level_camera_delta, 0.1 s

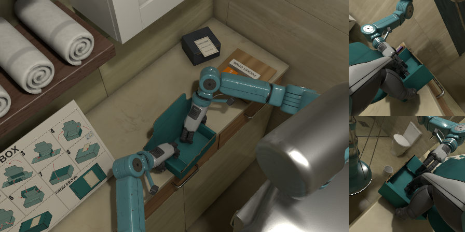R 30 1129 644, 6 100 7, -64 9 -77, 54, tips 16 13 124, 21 83 126, 4 80 126. L -64 1113 525, 12 98 14, -64 19 -74, 41, tips 16 -22 125, 21 -77 126, 4 -79 125. Base. Camera 2010, -3 84 54, 100 4 0

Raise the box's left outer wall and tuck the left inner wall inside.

R506511504503500497484t500500500i500489500m500500500 L497505499489500509495t499495500i500501500m500500500
